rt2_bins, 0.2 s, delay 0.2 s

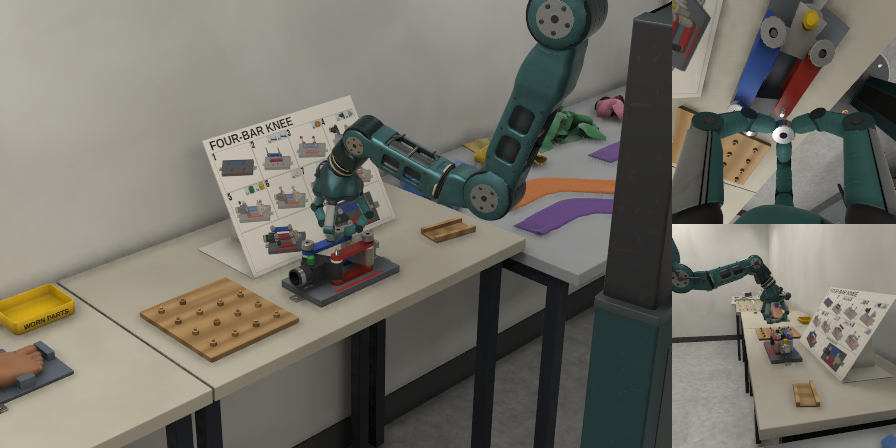R 513 34 120, 2 -1 -100, -99 15 -2, 21, tips 0 -20 136, 16 9 136, -17 10 136. Base. Camera -677 1552 1052, 56 -71 -42, -79 -62 -1

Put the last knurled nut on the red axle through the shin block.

0 128 129 119 128 128 128 244 128 128 128 128 128 128 128 128 128 128 128 128
